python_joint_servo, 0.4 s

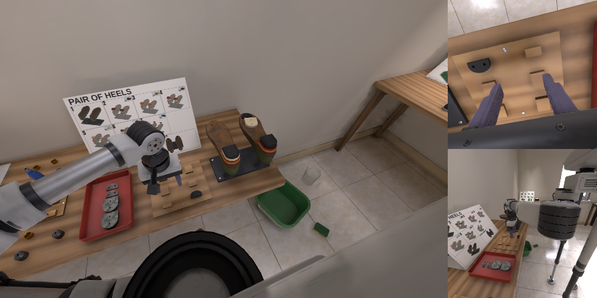R joints -76 98 91 137 85 84 119, 568 44 91, 0 1 -100, 0 100 1, 58. Torso joints 600. Base. Camera 242 -27 608, 60 -23 -76, -35 -94 0
arm.servo_j([-1.324, 1.712, 1.583, 2.385, 1.484, 1.467, 2.082])
arm.gripper.move(0.058)
torso.move(0.600)
base.move(0.000, 0.000, 0.000)

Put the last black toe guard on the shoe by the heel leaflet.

arm.servo_j([-1.150, 1.697, 1.644, 2.477, 1.547, 1.431, 1.819])
